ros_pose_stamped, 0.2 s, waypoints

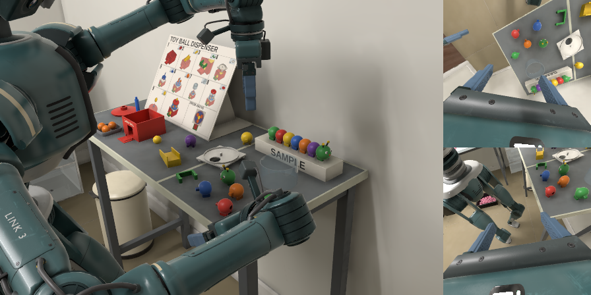R 394 -151 107, -49 68 -54, 81 58 0, 95. L 475 72 279, 1 0 -100, 3 100 0, 97. Base. Camera 406 -790 574, 0 90 -43, 100 -3 -5
right_pose: {position: {x: 0.3942, y: -0.1506, z: 0.1071}, orientation: {x: -0.401, y: -0.781, z: -0.218, w: 0.426}}
right_gripper: {position: 0.0949}
left_pose: {position: {x: 0.4749, y: 0.0715, z: 0.2786}, orientation: {x: 0.016, y: 1.000, z: 0.001, w: 0.006}}
left_gripper: {position: 0.0967}
base: {forward: 0.0000, left: 0.0000, turn_left: 0.000}

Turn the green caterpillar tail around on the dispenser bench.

right_pose: {position: {x: 0.3951, y: -0.1503, z: 0.0917}, orientation: {x: -0.398, y: -0.781, z: -0.224, w: 0.427}}
right_gripper: {position: 0.0594}
left_pose: {position: {x: 0.4803, y: 0.0706, z: 0.2459}, orientation: {x: 0.080, y: 0.997, z: -0.002, w: 0.021}}
left_gripper: {position: 0.0612}
base: {forward: -0.0001, left: -0.0001, turn_left: 0.000}
